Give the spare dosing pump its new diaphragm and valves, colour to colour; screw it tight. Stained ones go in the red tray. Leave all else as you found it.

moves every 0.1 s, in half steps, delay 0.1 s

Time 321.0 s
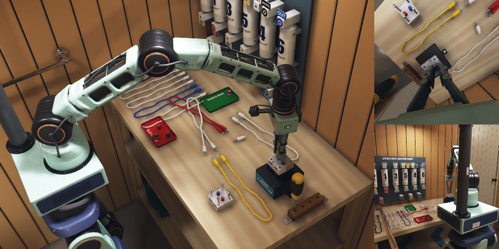C545 R547761479499600500484500599013e466657472

hold
hold
R500504500500476500500
R500504500500450500500
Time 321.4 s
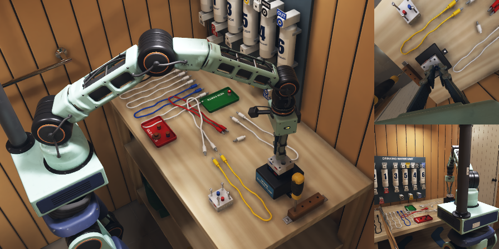C545 R547761479501600500482500598013e466657472

R500504500501430502500
R501504502500416500500
R500502500500424500500
R500498500500438500500
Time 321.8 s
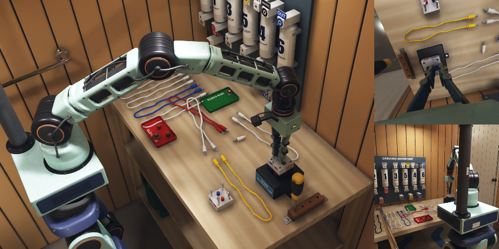C545 R547762479500600500434500575013e466658468

R500498500500466500500
R500500500
R501500502
hold
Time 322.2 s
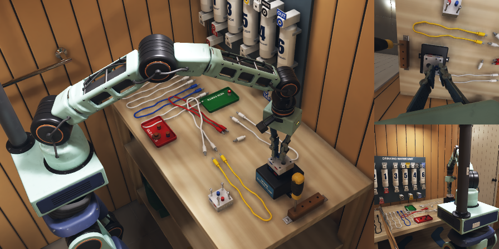C545 R547762479500600500419500559013e466658467

hold
R500506500
R500510500
hold
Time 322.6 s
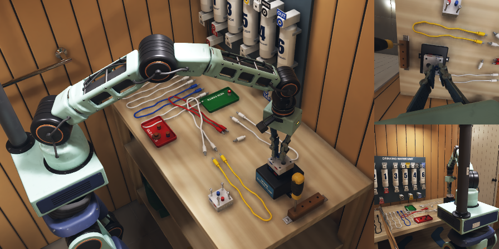C545 R547763479500600500419500559013e467658467

R500502500
hold
hold
R500502500500500500510
R500502500500500500509
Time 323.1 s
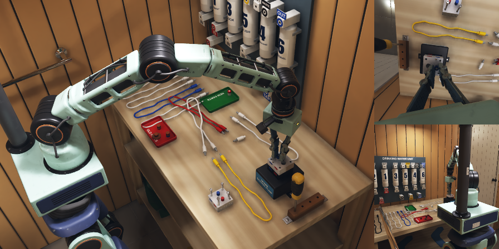C545 R547763479500600500419500559013e467658467

hold
hold
hold
hold
R500488500
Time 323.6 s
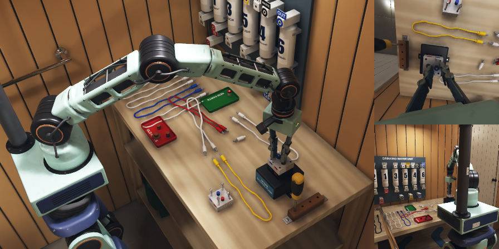C545 R547764479500600500419500559022e467658467

R498474505
R491462530502502499500
R482462563502506499500
R473482588502508499500
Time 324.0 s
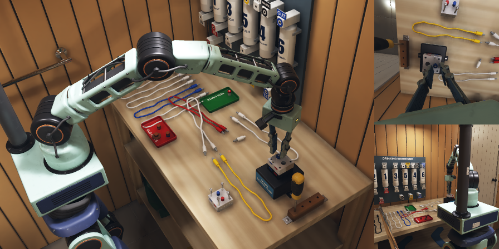C545 R546758483501600501420500560022e464654470

R470508601500510500500
R469524603502512499500
R468526606501512497500
R470524605501510497500
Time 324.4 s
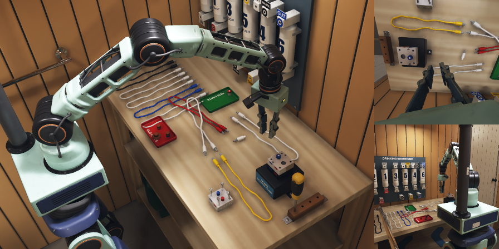C545 R539759505502600502425500567022e461652481

R470526605502510499500
R469528603504512498500
R470526605504512498500
R468524606502510499500
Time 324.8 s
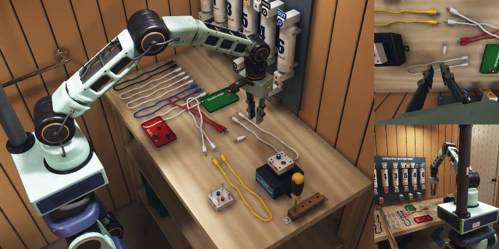C545 R531765528503600502431500573022e459654493

R469526608502510499500
R470526605503512497500
R469526603503512497500
R470524605503510497500
